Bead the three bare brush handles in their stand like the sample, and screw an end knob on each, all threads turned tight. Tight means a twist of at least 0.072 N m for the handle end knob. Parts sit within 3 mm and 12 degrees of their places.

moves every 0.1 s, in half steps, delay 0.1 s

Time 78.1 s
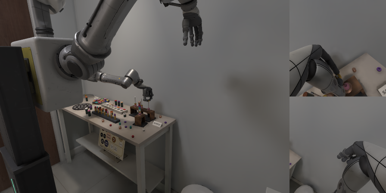C515 R553487440500600500563500578103t509490633i525612635m507613635r489613631e502447338 L506585525512598487427500431003t517463623i519435623m507452573r489455564e397536547

L497556500t500497499i501502499r500500501
L497532500t500499500i500501500r500500501
Lt500501500i500499500r500500499
L496498501500498500500r500500499
Lt500501500i500499500
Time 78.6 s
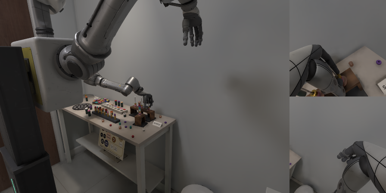C515 R553487440500600500563500578103t509490633i525612635m507613635r489613631e502447338 L506597525512598487427500431004t517464623i519435624m507452573r489455565e396542544

L497498500t500501500i500499500
Lt499503500i499497500
Lt499507500i499494500m500500502r500501502
Li499494500m500501504r500501505
Lm500501505r500501505
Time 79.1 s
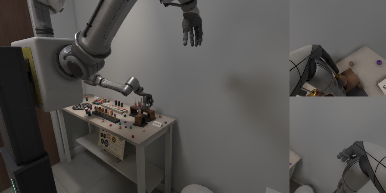C515 R553487440500600500563500578103t509490633i525612635m507613635r489613631e502447338 L506597525512598487428500431010t517467623i518431624m507452573r489456565e396542544

Lm500500505r500500504
L497478500
L497448500r500500502
L497420500
L497402500e510444520
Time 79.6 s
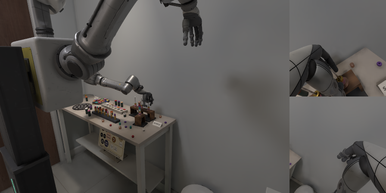C515 R553487440500600500563500578103t509490633i525612635m507613635r489613631e502447338 L506592525512598487428500431016t516471623i517427624m507453580r489456570e397540545

L482406516e493442528
L457424543500498500500e464454535
L439446565500496500500e439468539
L431462575500494500500e432472537
L428478577498494501500e426480531
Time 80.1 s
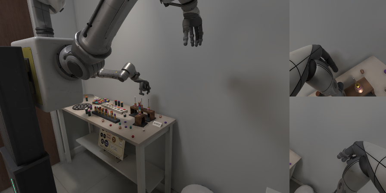C515 R554487440500600500563500578103t509490633i525612635m507613635r489613631e502447338 L499571533513598488429501429016t516471623i517427624m507453580r489457571e390527553

L428494577498494501500e424488525
L430516573e423500518
L435538570500496500500e428508512
L442558562500494500500e437524503
L450576550500494500500e451538495
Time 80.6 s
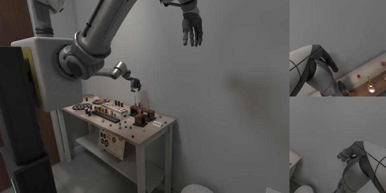C515 R553487440500600500563500578103t509490633i525612635m507613635r489613631e502447338 L481573553513598488433500426016t516471623i517427624m507453580r489457571e369525560

L462588539500496500500e466546488
L472596529500494500500e478550484
L479600519
L486602511502496499500
L490592507502496499500
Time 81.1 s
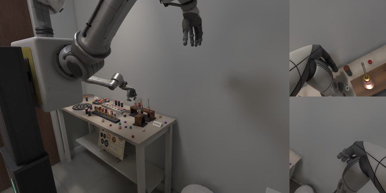C515 R553487440500600500563500578103t509490633i525612635m507613635r489613631e502447338 L472596563513598488436499423016t516471623i517427624m507453580r489457571e359537557

L494578502
L496550498e507526487
L497520500
hold
hold
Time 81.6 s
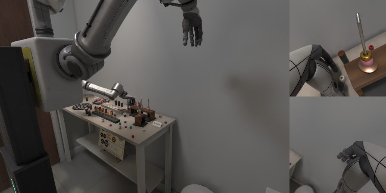C515 R553487440500600500563500578103t509490633i525612635m507613635r489613631e502447338 L471614564514598489437500422016t516471623i517427624m507453580r489457571e360547552

hold
hold
L502514499
L504528499t500498500i500502500
L504532499t500497499i500502499
L504528502t501494498i501505498m500500497r500500497
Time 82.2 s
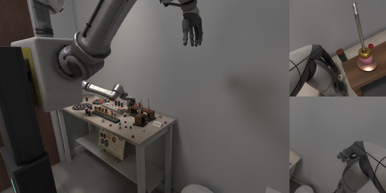C515 R553487440500600500563500578103t509490633i525612635m507613635r489613631e502447338 L472617564514598489437500422015t516471623i517427624m507453580r489457571e361549551

L500518500t500498500i500501500m499500500r499500500
L499504498t500501500r500500501
hold
Lt500500501i500500501m500500501
Lt500496501i500504501
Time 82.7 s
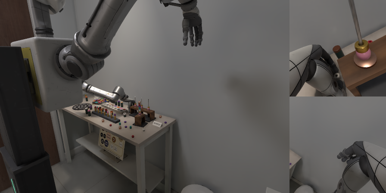C515 R553487440500600500563500578103t509490633i525612635m507613635r489613631e502447338 L472620564514598489437500422011t517468622i518430623m506453579r489457572e362551549

hold
Lt501495500i501504500
Lt501495500i501505500
Lt501495500
Lt500498499i500501499r500500499
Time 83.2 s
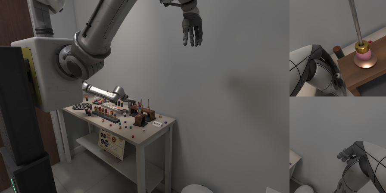C515 R553487440500600500563500578103t509490633i525612635m507613635r489613631e503447338 L473620564514598489437500422004t517463622i519434624m507453580r489457572e362551549

Lt500496498i500504498m500500497r500500497
Lt500496498
Lm500500496r500500497
L496498501t500496499m500500497r500500497
Lt500496499m500500497r500500497
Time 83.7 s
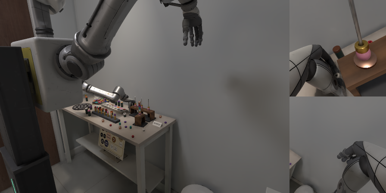C515 R553487440500600500563500578103t509490633i525612635m507613635r489613631e503447338 L473620564514598489437500422003t518463622i518434623m507453576r489456568e362551549

Lt500496499m500500497r500500497
hold
Lt500496499m500500497r500499497
L497496500
L497484500
L497468500t500496499m500499498r500499499
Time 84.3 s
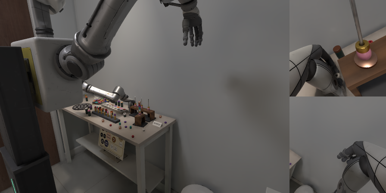C515 R553487440500600500563500578103t509490633i525612635m507613635r489613631e502447338 L472620564514598489437500422003t518463622i518434623m507453571r489456563e362551550

L499444498500498500500t500497499i501503499m500499499
L499422496t500498499m500500501r500500501e501458522
L500402493500496500500t500498499m500500503r500500502e503446528
L502392489500494500500i500503499e505444526
L504390482t500497499e513446523
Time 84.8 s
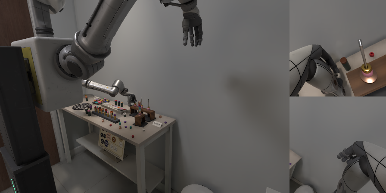C515 R553487440500600500563500578103t509490633i525612635m507613635r489613631e502447338 L473604564514598490439501421004t517463622i519434623m507452571r489455563e361543554

L509390473498496501500t500496499e522448519
L516400458498494501500t500496499i501504498m500500499e533456513
L522412446t500495499i501505498r500500499
L522454440t500496499m500500498r500500498
L520494447500498500500t500496499
